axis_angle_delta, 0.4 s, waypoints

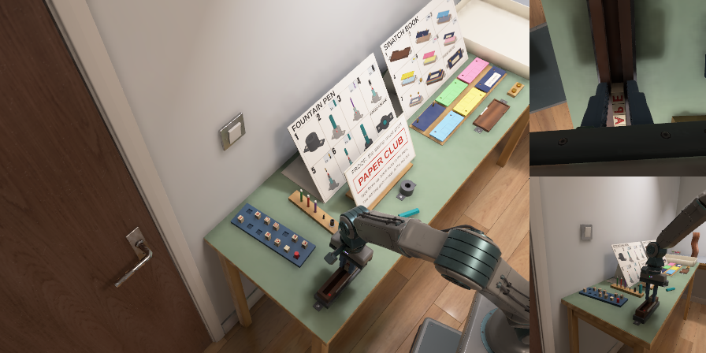R 520 11 60, 1 8 -100, 97 -25 -1, 21. Base. Camera 350 627 1389, 33 -48 -81, -88 -47 -7

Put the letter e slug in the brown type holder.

position: 0.0 0.0 0.4; gripper: 2.3
base: 0.0 0.0 0.0
